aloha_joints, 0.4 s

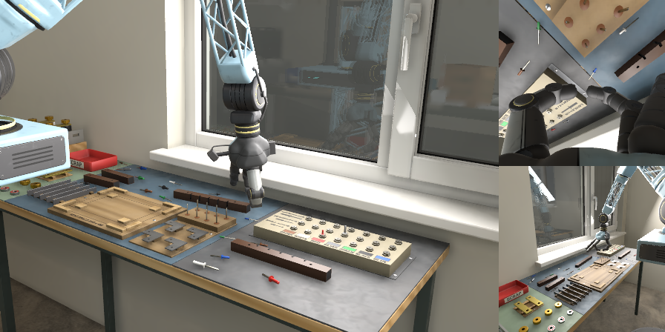R joints 44 43 19 118 -42 19 -34, 590 -278 63, 11 -5 -99, 72 69 4, 15, tips 0 -20 158, 30 125 157, 0 18 160, -30 125 157. Torso joints 513. Camera -450 -945 509, 80 53 -27, 55 -83 2
[0.765, 0.744, 0.337, 2.059, -0.727, 0.327, -0.601, 0.10, 0.000, -0.020, 0.158, 0.030, 0.125, 0.157, 0.000, 0.018, 0.160, -0.030, 0.125, 0.157, 0.513]

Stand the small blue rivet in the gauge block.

[0.967, 0.849, 0.511, 2.054, -0.579, 0.269, -0.679, 0.10, 0.000, -0.020, 0.158, 0.030, 0.125, 0.157, 0.000, 0.018, 0.160, -0.030, 0.125, 0.157, 0.513]
